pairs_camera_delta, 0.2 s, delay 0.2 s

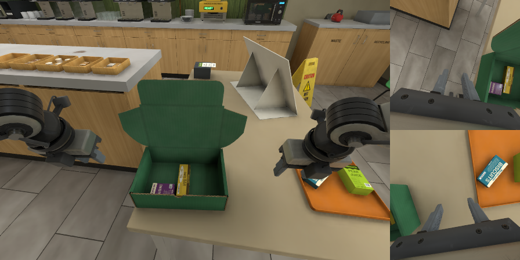R 247 108 428, 2 58 82, 100 6 -7, 59. L -267 74 436, 2 47 88, 100 2 -3, 32. Base. Head 0 40. Camera 1240, 0 -77 -64

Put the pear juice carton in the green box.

R: position x=+128 y=+2 z=+13 rotation rx=+2.7 ry=+2.5 rz=+1.3 | L: position x=+0 y=+0 z=+0 rotation rx=+0.0 ry=+0.0 rz=+0.0 | base forward=+0 left=+0 turn_left=+0.0
